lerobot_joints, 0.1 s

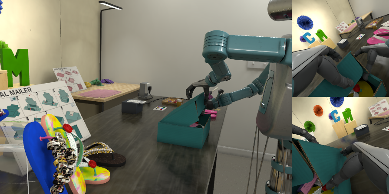R joints 20 49 -53 106 -22 -14 146, 467 -125 998, 28 88 -38, 95 -30 -1, 96, tips 14 -11 123, 21 105 124, 4 106 125. L joints 98 12 -115 112 28 -60 110, 443 -71 1081, 16 -24 -96, -91 33 -24, 77, tips 18 1 124, 21 -90 125, 4 -91 125. Torso joints 439. Base. Camera 238 1280 1337, 34 -92 -19, -94 -35 4
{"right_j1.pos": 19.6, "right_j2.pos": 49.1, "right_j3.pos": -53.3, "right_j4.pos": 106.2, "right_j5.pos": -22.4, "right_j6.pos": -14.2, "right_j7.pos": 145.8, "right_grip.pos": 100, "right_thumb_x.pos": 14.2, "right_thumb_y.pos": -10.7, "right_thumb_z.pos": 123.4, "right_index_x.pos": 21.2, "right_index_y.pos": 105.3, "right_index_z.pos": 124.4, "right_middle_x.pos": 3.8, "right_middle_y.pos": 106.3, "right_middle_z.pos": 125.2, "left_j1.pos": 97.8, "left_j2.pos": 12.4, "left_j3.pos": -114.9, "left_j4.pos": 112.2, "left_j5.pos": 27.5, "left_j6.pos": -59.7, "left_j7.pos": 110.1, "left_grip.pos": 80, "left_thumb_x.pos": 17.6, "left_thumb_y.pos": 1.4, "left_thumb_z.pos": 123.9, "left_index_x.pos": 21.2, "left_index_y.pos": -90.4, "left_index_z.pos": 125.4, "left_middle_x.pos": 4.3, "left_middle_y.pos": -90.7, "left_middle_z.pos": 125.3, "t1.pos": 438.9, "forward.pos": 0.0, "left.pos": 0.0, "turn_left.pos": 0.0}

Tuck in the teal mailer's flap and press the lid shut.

{"right_j1.pos": 17.9, "right_j2.pos": 53.1, "right_j3.pos": -51.1, "right_j4.pos": 108.3, "right_j5.pos": -22.2, "right_j6.pos": -12.4, "right_j7.pos": 146.9, "right_grip.pos": 100, "right_thumb_x.pos": 10.6, "right_thumb_y.pos": -11.1, "right_thumb_z.pos": 122.9, "right_index_x.pos": 21.1, "right_index_y.pos": 105.6, "right_index_z.pos": 124.5, "right_middle_x.pos": 3.8, "right_middle_y.pos": 106.5, "right_middle_z.pos": 125.2, "left_j1.pos": 99.3, "left_j2.pos": 12.0, "left_j3.pos": -115.0, "left_j4.pos": 110.3, "left_j5.pos": 31.3, "left_j6.pos": -57.7, "left_j7.pos": 108.7, "left_grip.pos": 63, "left_thumb_x.pos": 14.1, "left_thumb_y.pos": -3.9, "left_thumb_z.pos": 124.9, "left_index_x.pos": 21.2, "left_index_y.pos": -90.3, "left_index_z.pos": 125.2, "left_middle_x.pos": 4.3, "left_middle_y.pos": -90.4, "left_middle_z.pos": 125.3, "t1.pos": 438.1, "forward.pos": 0.1, "left.pos": 0.0, "turn_left.pos": 0.0}
